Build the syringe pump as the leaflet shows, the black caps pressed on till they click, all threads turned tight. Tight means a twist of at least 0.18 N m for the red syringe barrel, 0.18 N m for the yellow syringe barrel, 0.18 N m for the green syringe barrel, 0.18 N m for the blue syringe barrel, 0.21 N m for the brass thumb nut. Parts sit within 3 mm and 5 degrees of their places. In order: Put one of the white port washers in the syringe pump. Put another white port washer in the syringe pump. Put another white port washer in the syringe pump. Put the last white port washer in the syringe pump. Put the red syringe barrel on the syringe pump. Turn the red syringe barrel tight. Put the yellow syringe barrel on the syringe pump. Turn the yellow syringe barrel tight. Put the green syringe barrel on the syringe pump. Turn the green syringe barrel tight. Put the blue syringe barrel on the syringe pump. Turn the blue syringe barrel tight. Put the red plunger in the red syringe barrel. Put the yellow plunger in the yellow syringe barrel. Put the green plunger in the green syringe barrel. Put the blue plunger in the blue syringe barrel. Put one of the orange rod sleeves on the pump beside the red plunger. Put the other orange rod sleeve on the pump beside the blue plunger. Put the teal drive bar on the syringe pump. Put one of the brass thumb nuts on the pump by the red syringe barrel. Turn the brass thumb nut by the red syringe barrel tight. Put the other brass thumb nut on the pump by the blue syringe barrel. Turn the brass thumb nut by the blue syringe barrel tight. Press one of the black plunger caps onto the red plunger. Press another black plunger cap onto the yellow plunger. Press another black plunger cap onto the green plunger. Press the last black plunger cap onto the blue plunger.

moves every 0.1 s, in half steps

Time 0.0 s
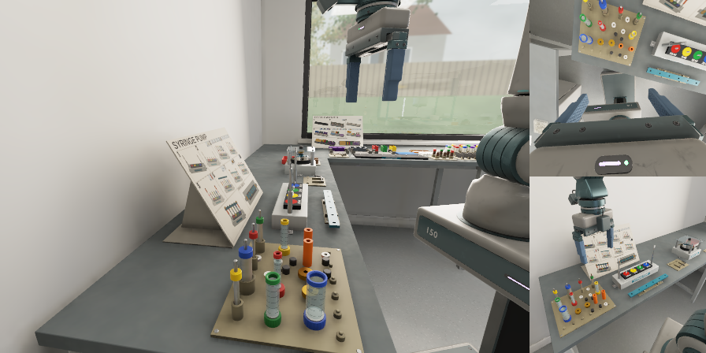C515 R546497371499600500483500599110e634428381

R500500500500500500460
R493508505500494500460
R482518513501482498460
R462538527501466498460
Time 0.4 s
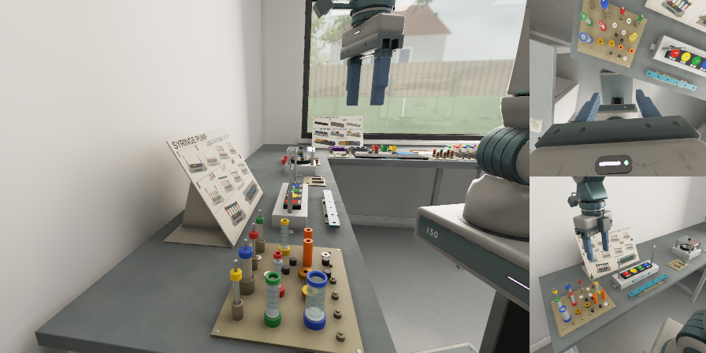C515 R544499373500600500475500597050e632428381

R445560538501450498460
R445582538498448499500
R459596530498458499500
R477602517499476502500
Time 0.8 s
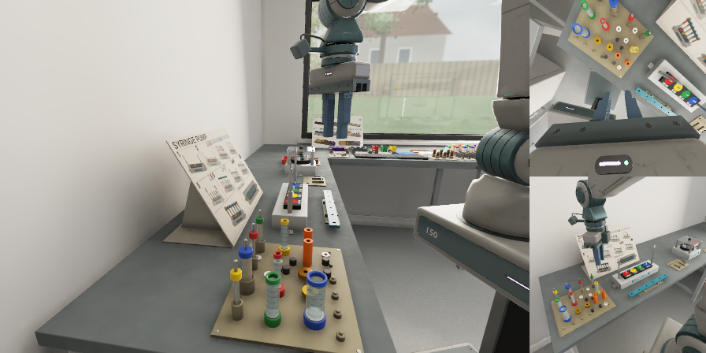C515 R534514379501600500448501585025e619429382

R492604507501490503500
R500606500
R501606498
R500604500
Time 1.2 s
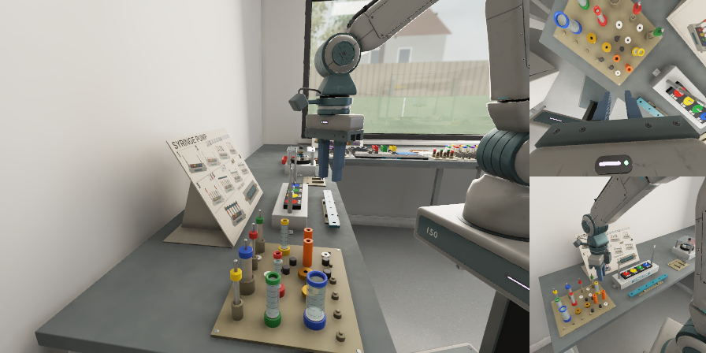C515 R533538380500600500444500583025e609432383

R500604500
R502598501
R500590500500500500500
R500570500
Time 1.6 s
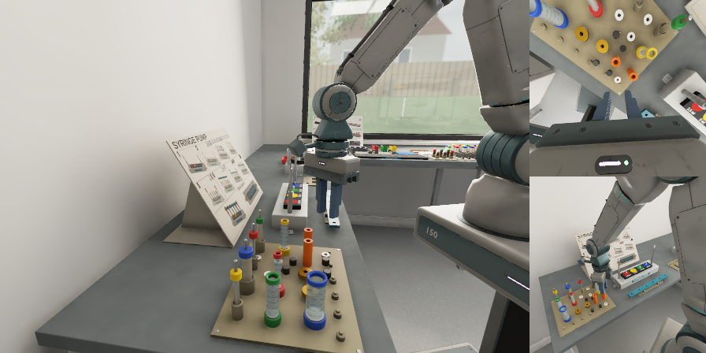C515 R533558380500600500444500583025e597436384

R500548500
R500524500
hold
hold
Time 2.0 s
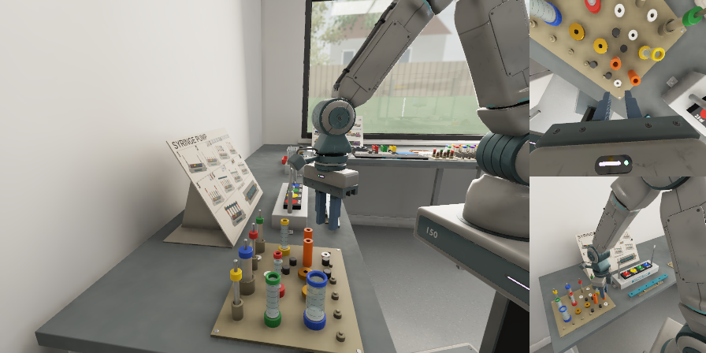C515 R533563380500600500444500583025e592438384

hold
R504508502
R504520502
R504536502
R500544500
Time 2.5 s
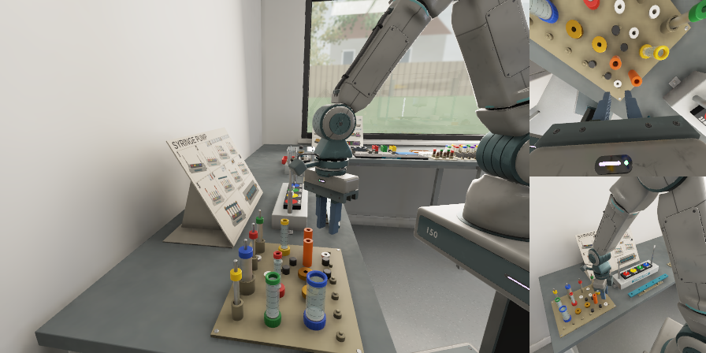C515 R534567380500600500444500583025e589439384

R500538500
R500524500
R500510500
hold
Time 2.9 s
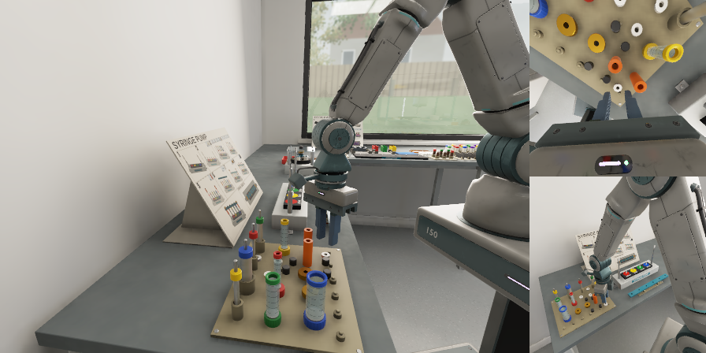C515 R534572380500600500444500583025e585442384

hold
R500500500
R500502500
R502512501
R502522501
